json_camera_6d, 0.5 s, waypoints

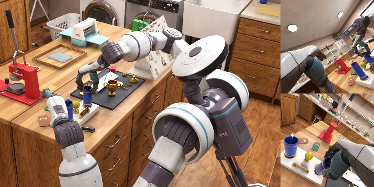R -261 -21 1881, -9 86 50, -90 -29 34, 39, tips 21 28 153, 34 87 155, 9 87 155. L -353 73 1518, -43 21 88, 27 96 -10, 119, tips 21 14 152, 30 -130 154, 6 -130 154. Base. Camera 1081, 8 -86 -51
{"right": {"position": [-0.261, -0.021, 1.881], "rotation": [-0.435, 0.415, -0.799, -0.896, -0.286, 0.339], "gripper": 0.039, "thumb": [0.021, 0.028, 0.153], "index": [0.034, 0.087, 0.155], "middle": [0.009, 0.087, 0.155]}, "left": {"position": [-0.353, 0.073, 1.518], "rotation": [0.862, -0.191, 0.470, 0.266, 0.959, -0.097], "gripper": 0.119, "thumb": [0.021, 0.014, 0.152], "index": [0.030, -0.130, 0.154], "middle": [0.006, -0.130, 0.154]}, "base": [0.000, 0.000, 0.000]}

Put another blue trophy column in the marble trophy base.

{"right": {"position": [-0.260, -0.064, 1.866], "rotation": [-0.435, 0.415, -0.799, -0.896, -0.286, 0.339], "gripper": 0.048, "thumb": [0.021, 0.023, 0.153], "index": [0.034, 0.093, 0.155], "middle": [0.009, 0.093, 0.155]}, "left": {"position": [-0.353, 0.073, 1.518], "rotation": [0.862, -0.191, 0.470, 0.266, 0.959, -0.097], "gripper": 0.119, "thumb": [0.021, 0.013, 0.152], "index": [0.030, -0.130, 0.154], "middle": [0.006, -0.130, 0.154]}, "base": [0.000, 0.000, 0.000]}
